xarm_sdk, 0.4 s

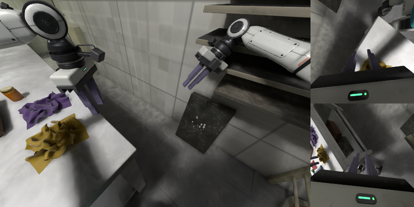R 582 -163 127, -1 50 -87, 0 -87 -50, 23. L 427 222 139, 0 0 -100, -100 -1 0, 40. Base. Head 0 45. Camera 152 0 428, 71 0 -71, 0 -100 0
right.set_servo_cartesian([581.9, -163.4, 127.0, -149.9, 0.3, 0.4])
right.set_gripper_position(156)
left.set_servo_cartesian([426.7, 221.9, 138.9, -179.8, -0.1, -89.4])
left.set_gripper_position(267)
base.move(0.0, 0.0, 0.0)
head.move(-0.1, 44.9)

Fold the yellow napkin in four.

right.set_servo_cartesian([581.9, -162.3, 127.0, -149.9, 0.1, 0.3])
left.set_servo_cartesian([426.5, 222.0, 139.0, -179.8, 0.0, -89.4])
base.move(0.0, 0.0, 14.7)
head.move(-0.2, 44.9)
